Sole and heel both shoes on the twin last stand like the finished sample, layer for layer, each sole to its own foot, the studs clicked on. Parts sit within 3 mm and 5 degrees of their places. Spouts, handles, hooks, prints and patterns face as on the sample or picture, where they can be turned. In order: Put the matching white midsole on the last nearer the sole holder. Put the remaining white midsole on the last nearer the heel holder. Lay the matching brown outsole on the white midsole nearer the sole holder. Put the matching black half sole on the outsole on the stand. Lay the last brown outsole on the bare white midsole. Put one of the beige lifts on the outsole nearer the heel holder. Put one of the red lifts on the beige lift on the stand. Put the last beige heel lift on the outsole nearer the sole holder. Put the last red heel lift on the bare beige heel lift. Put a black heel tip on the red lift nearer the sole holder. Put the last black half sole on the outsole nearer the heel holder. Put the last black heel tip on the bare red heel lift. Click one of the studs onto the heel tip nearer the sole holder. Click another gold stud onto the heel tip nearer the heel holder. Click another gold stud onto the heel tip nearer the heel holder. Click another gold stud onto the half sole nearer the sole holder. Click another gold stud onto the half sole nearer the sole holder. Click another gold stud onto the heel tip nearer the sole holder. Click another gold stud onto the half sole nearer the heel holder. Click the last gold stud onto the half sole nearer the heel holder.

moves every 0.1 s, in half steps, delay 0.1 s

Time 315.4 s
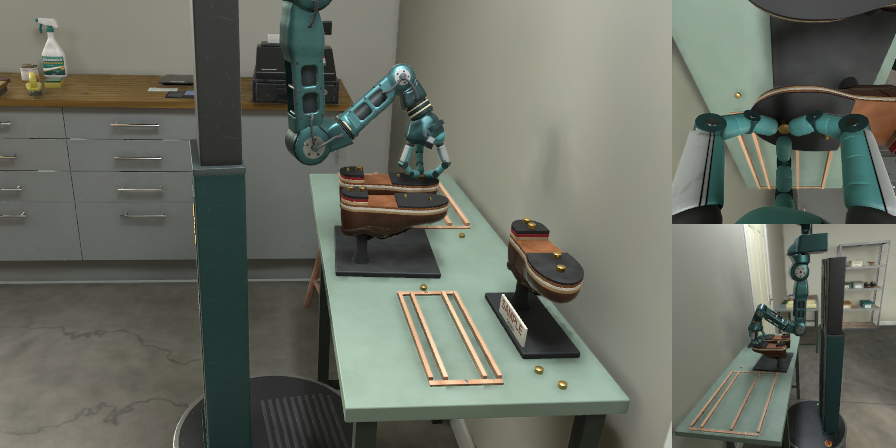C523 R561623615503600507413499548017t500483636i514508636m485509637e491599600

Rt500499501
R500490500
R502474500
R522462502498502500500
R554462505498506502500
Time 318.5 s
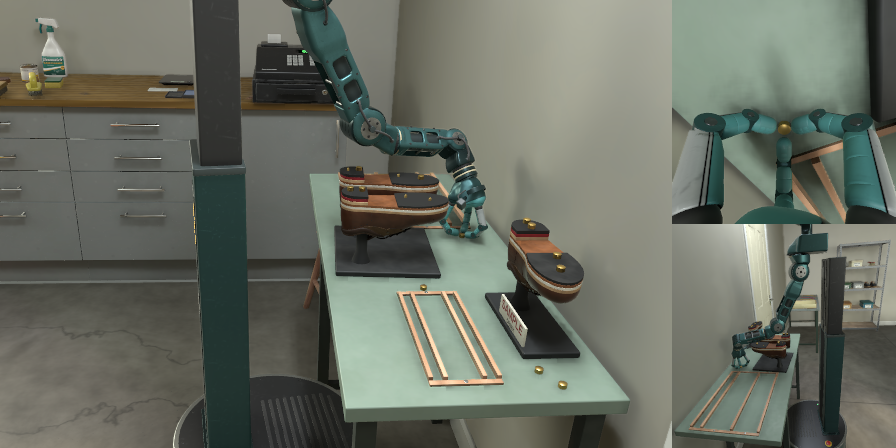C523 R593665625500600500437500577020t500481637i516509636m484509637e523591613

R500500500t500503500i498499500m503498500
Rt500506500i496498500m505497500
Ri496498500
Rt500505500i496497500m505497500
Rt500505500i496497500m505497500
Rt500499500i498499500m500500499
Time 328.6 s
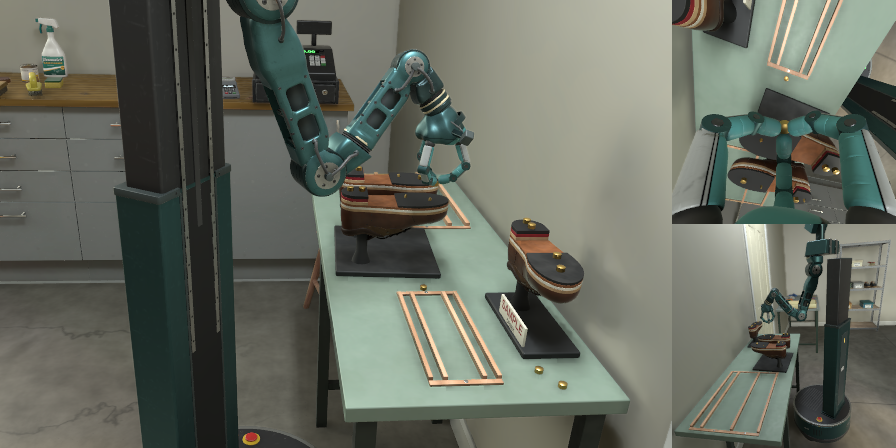C523 R561606555500600500400500509010t500487636i512507636m489506637e498594536

Ri498497498m502497498 B524502534
R496498499i498497498m502497498 B514501519
R496498497i498497498m502497498
Ri498497498m502497498
Ri498497498m502497498
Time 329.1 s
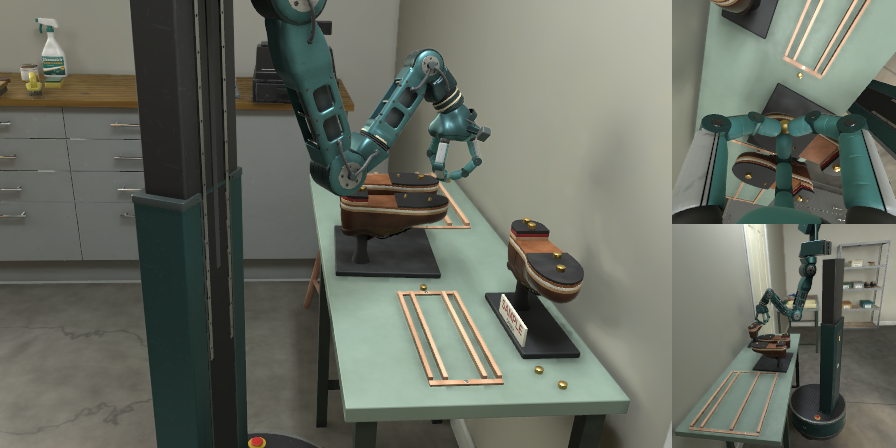C523 R566606561500600500400500500010t500487636i512507636m489506637e508594537

Ri498497498m502497498
R502500498500502500500i498497498m502497498
Ri498497498m502497498
R502500500i498497498m502497498
Ri498497498m502497498
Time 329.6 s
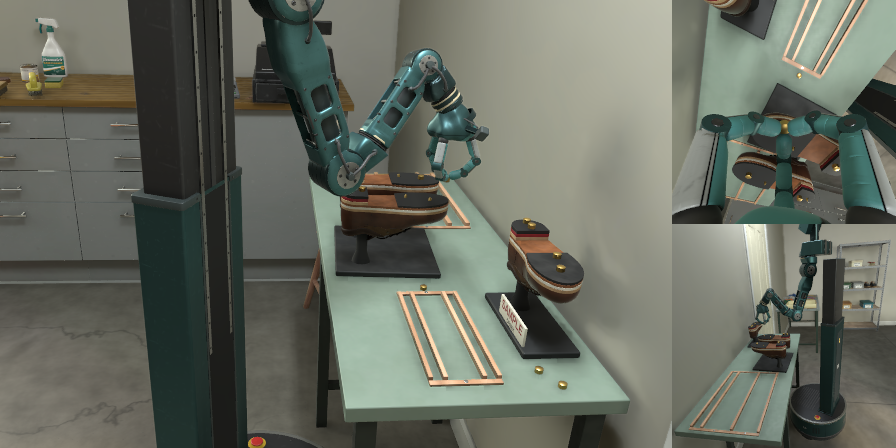C523 R566606560500600499400500501010t500487636i512507636m489506637e508594537

Ri498497498m502497498
Ri498497498m502497498
Ri497497498m502497498
R499492508500496500500t500507496i492493494m508493494
R494480521500490500500t500512491i485489487m514490487
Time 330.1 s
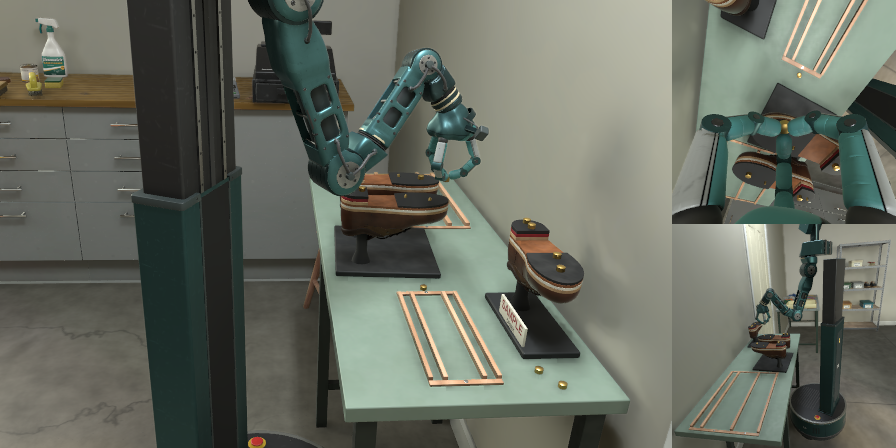C523 R566606561500600499400500501010t500487636i512507636m489506637e508594537

R486486546500484500500t500515488i481487482m518487482
R478504573500478500500i481487482m519487482
R470520592500476500500i481487482m519487482
R469526598502476500500t500516487i480487481m519487481
R469528600502476500500t500518485i478485478m521486478
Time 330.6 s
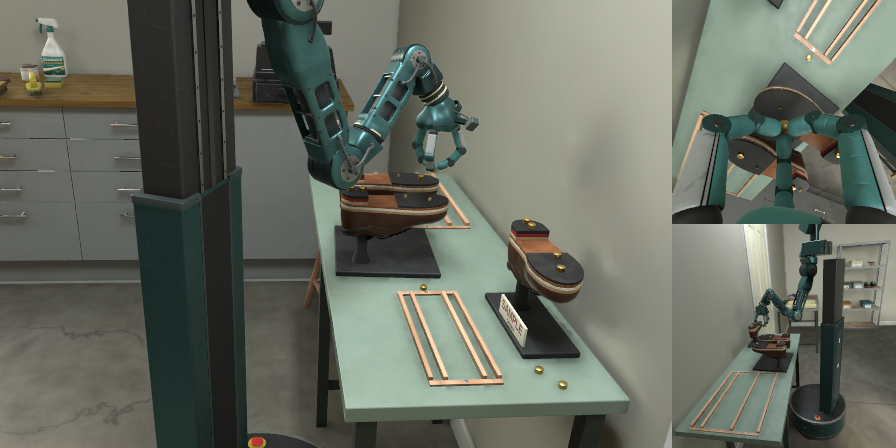C523 R561606578500600499401500483009t500487637i512507636m489506637e507593542

R469528600502474500500t500520483i476484474m524485474
R469528598502474500500t500521482i475483473m525484473
R469526598502474500500i475483472m525484472
R470524596502476500500t500521481i475483472m525484472
R470524592502476500500i475483472m525484472
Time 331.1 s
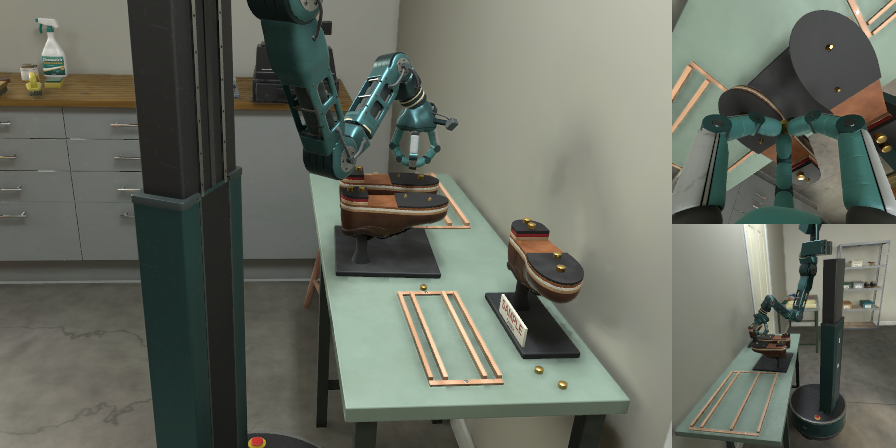C523 R553613604500600500408500461009t500487637i512507636m489506637e504592551

R477518575502480500500i475483472m525484472
R483512554502484500500i475483472m525484472
R491508531i475484473m525484473
Rt500517485i479485479m521486479
Rt500515487i481487482m519487482
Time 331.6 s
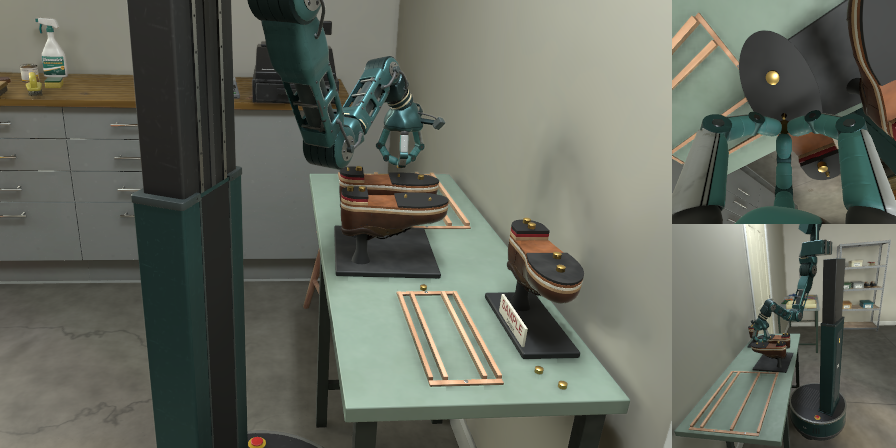C523 R548617619500600500414500449009t500487637i512507636m489506637e504589558

R500498498500500500500i481487482m519487482
Ri481487482m519487482
R500506500i481487482m519487482
R500514498i481487482m519487482
R501518496i481487482m519487482
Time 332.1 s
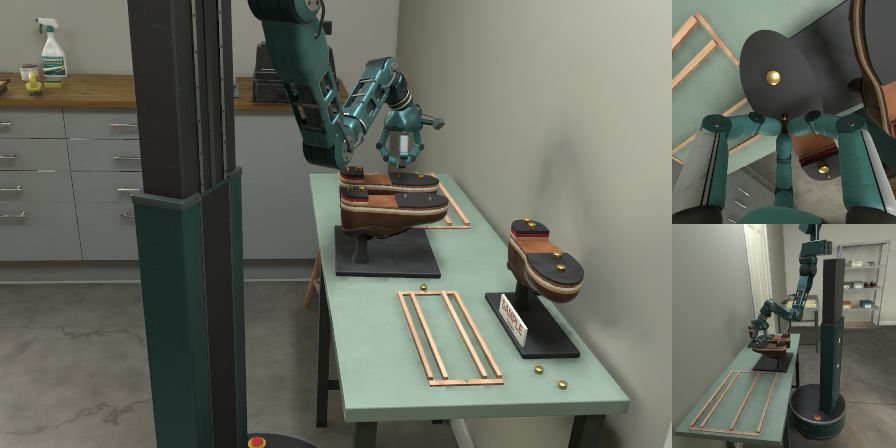C523 R548618619500600500414500449009t500487637i512507636m489506637e504589558

R500520498i481486482m518487482
R500520500i481486482m518487482
R498520500i481486482m518487482
R500520500t500516486i481486481m519487481
R501524496t500517485i480485479m520486479
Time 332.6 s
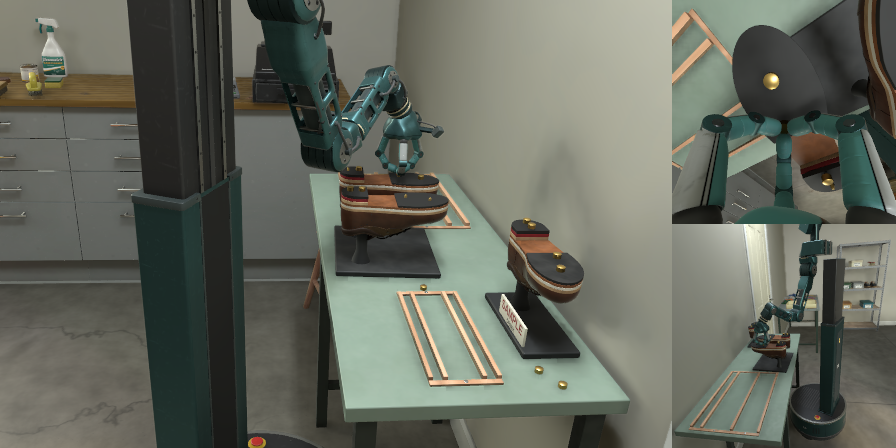C523 R548623619500600500414500449009t500487637i512507636m489506637e503590557

R501526496t500517486i480485480m520486480
R503532496t500519484i477484477m523485477
R503534496t500520483i474485474m526485473
Rt500521483
Ri474485474
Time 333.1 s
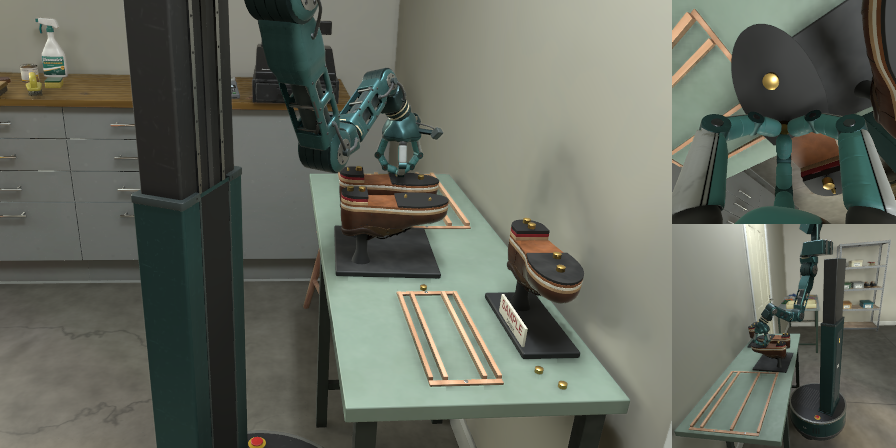C523 R548623619501600502414502449010t500487636i512507636m489506636e502590556

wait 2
R502524498
R500510498
R500502500
R500496500
R500494498
Ri474485472
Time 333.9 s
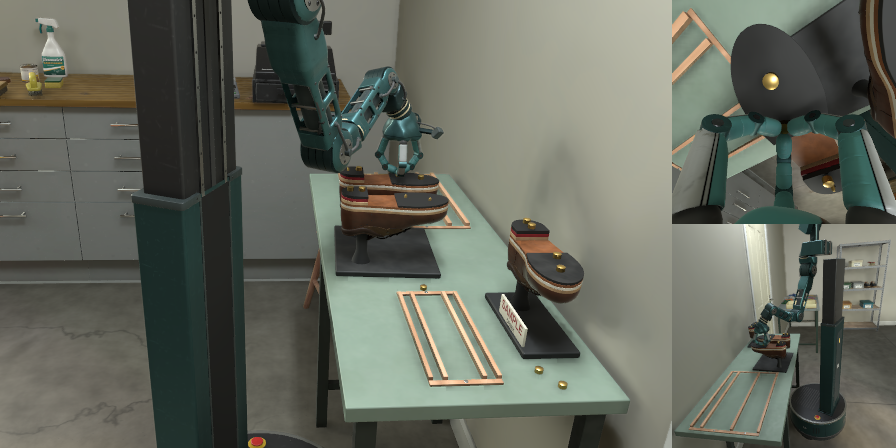C523 R547623619500600500414500449009t500487637i512507637m489506637e503590556

Rt500520483i475486473m525486473
Rt500521481i474485471m526485471
Rt500519483i476486474m524486474
Rt500509493i487493490m513493490
Rt500499500i499500500m501500500
Ri501500500m499500500
Rt500498500i502501500m498501500
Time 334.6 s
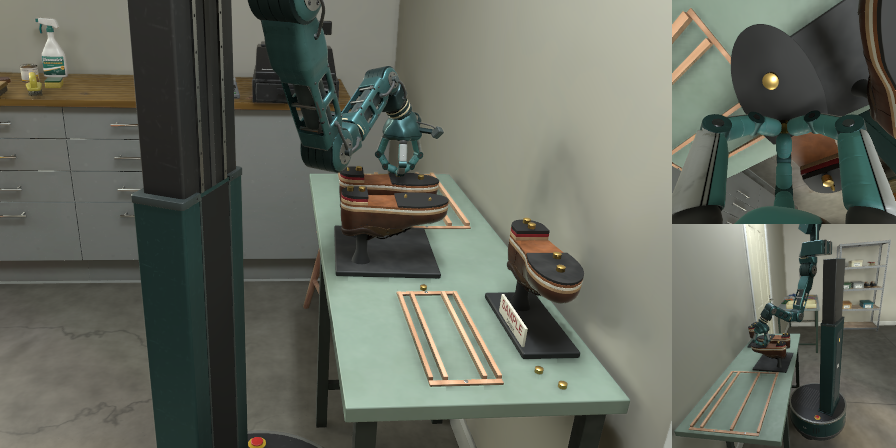C523 R547623619500600500414500449009t500487637i512507638m489506637e503590556

R500498500t500497500i503502500m497501500
R500500500t500495500i504503500m495503500
Ri503502499m496502499
hold
hold
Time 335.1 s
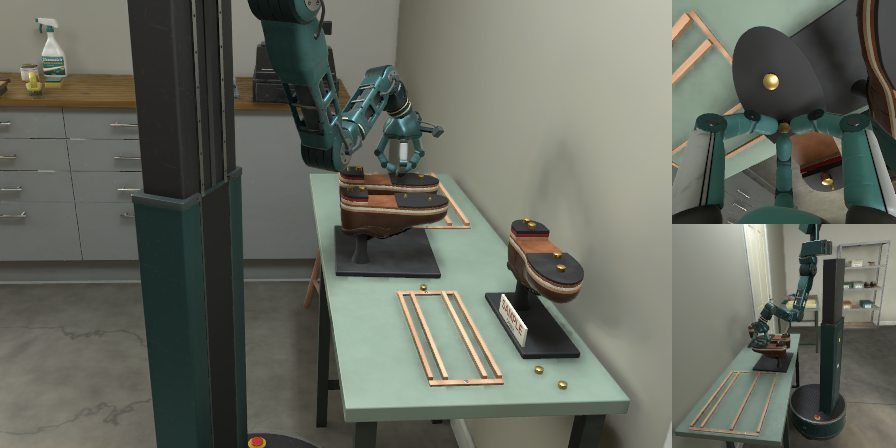C523 R548622619500600500414500449019t500482637i515509637m485509637e503590557

hold
R500486498
R501468492500504500500
R505458468500510500500
R509460435500516500500
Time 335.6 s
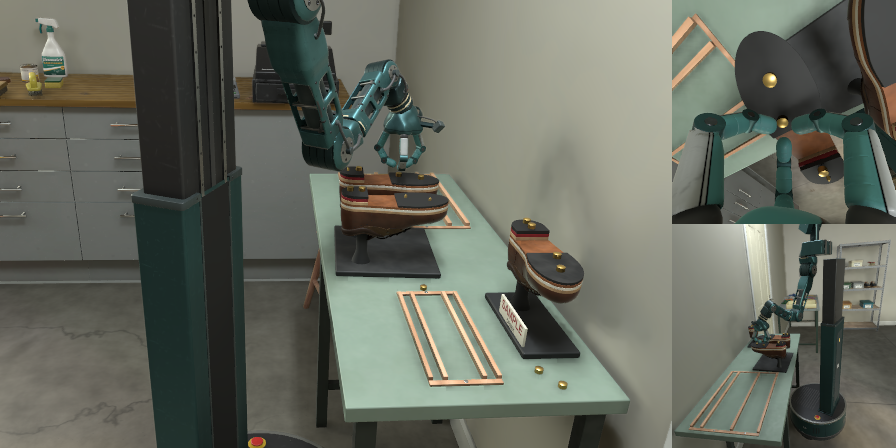C523 R548618618500600500413500450020t500482637i516509636m484509637e503589557

R512466407500518500500
R514474395500516500500
R514484391498516500500
R514492391498516502500
R514498393498516502500
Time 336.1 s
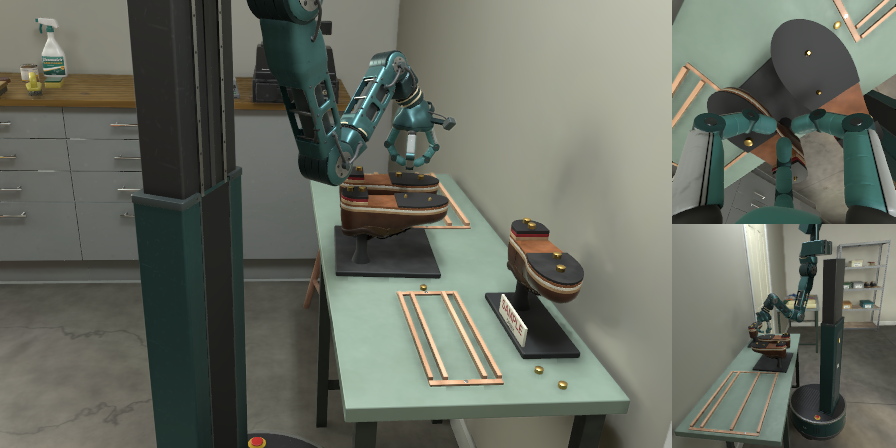C523 R551611593501600500407501464020t500482637i516509636m484509637e502593547

R514504393498514500500
R514512393498514500500
R514520393500514500500
R513534399500514500500
R512550407498514500500
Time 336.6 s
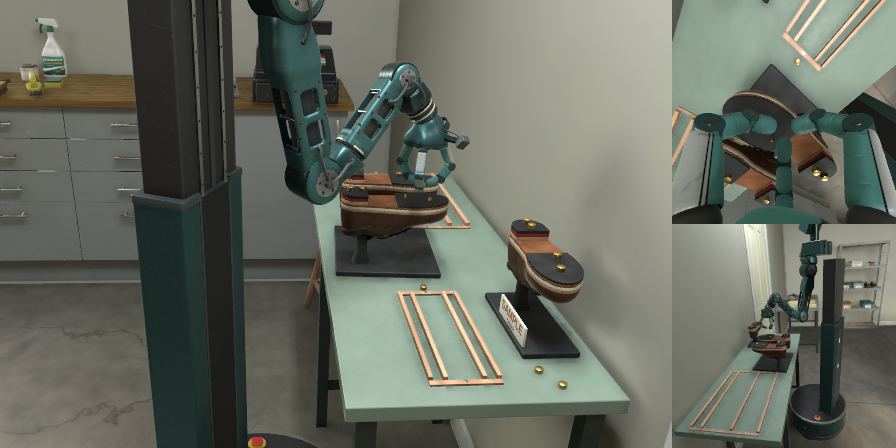C523 R555613564500600501403500477020t500482637i516509636m484509637e497598532

R509568422498512500500
R508584439498508500500
R507596459498506500500
R504604476
R503606492500500498500
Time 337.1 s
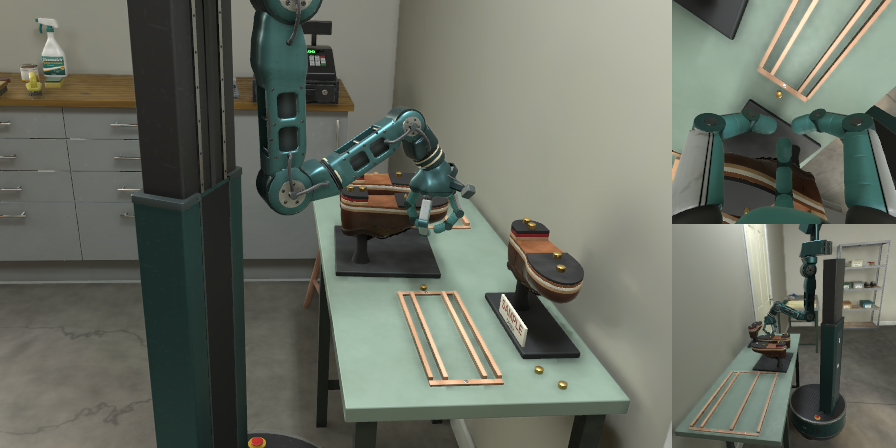C523 R557634548499600500401499485020t500482637i516509636m484509637e484599522

R504602503
R503582507500498498500
R501560506
R501534504
hold
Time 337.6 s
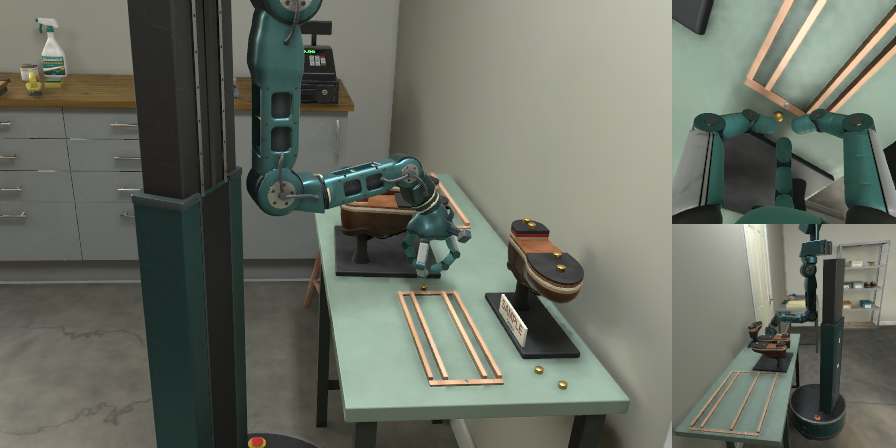C523 R558656548500600500401500484020t500482637i516509636m484509637e479599521

hold
R500500500500498500500
hold
R500502502
R501510508
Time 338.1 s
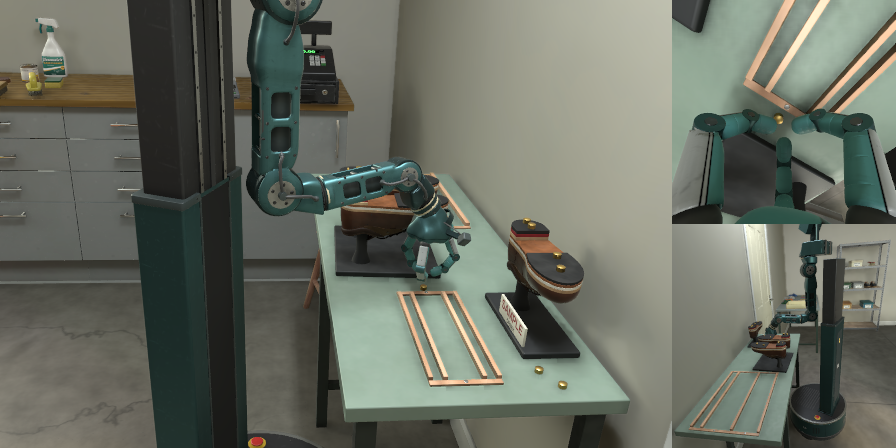C523 R558657548500600500401500484020t500482637i516509636m484509637e479599521

R500520514
R500526514
R500528510
R501526504
R500522502
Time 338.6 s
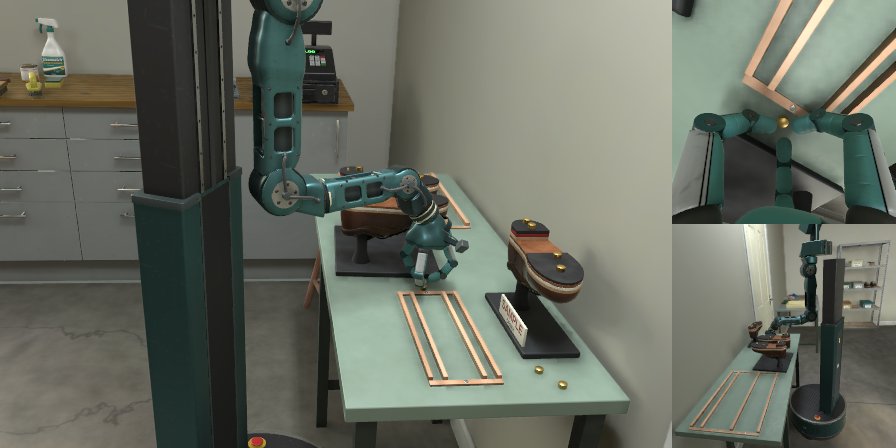C523 R558663551500600500401500484020t500482637i516509636m484509637e480599521

R500516500
R500510500
hold
hold
Rt500502500i499499500m501499500
R500500500t500506500i496497500m504497500
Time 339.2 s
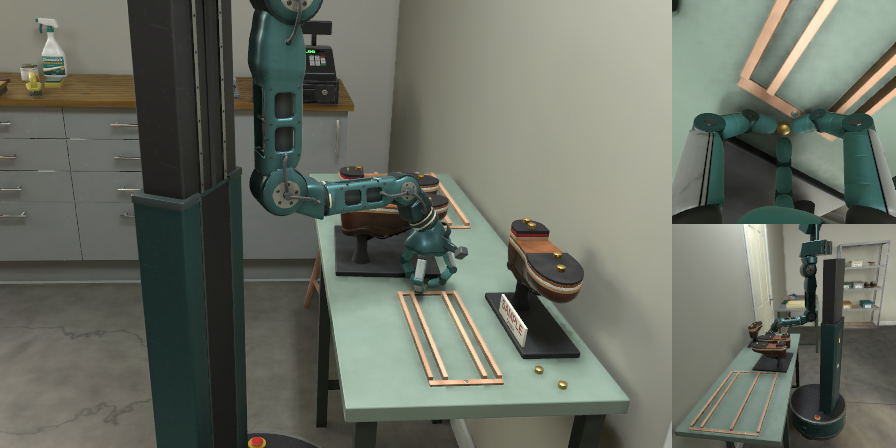C523 R558665551500600500401500484020t500482637i516509636m484509637e481599521

hold
Rt500505500i496497500m504497500
Rt500505500i495497500m505497500
Rt500500499m501500500
Rt500501498i498499498m502499498
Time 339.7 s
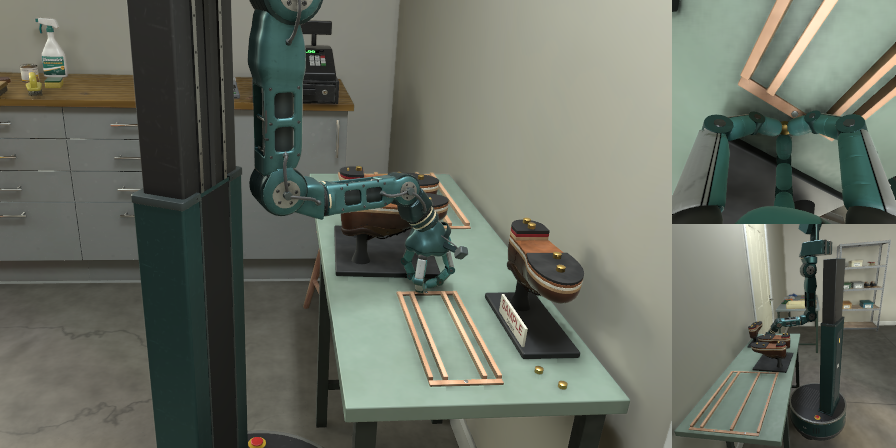C523 R558665551500600500401500484010t500488637i512507637m488507637e481599521

Rt500503496i495497495m505497495
Rt500502499i497498497m504498497
R500496500t500502499i497499498
R500492500
R500486500
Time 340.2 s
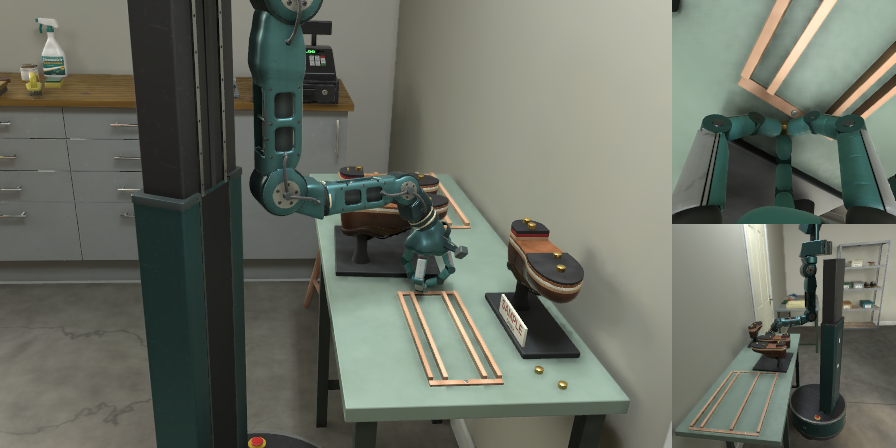C523 R558665551500600500401500484010t500488636i511506637m488507637e481599521

R500482498
R501478496
R499476494
R497474491i497498497
R496474487m504497497
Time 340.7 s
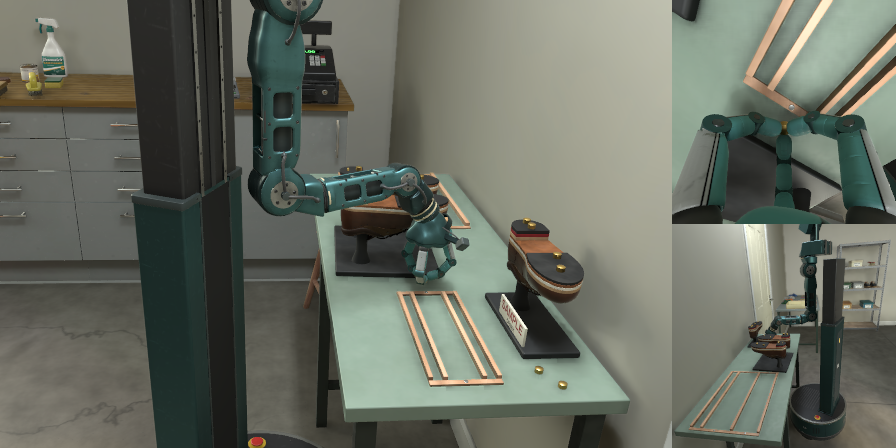C523 R558660550500600500401500484010t500488636i511506637m488507637e480599521

R498482489
R499492494
hold
hold
R500480500
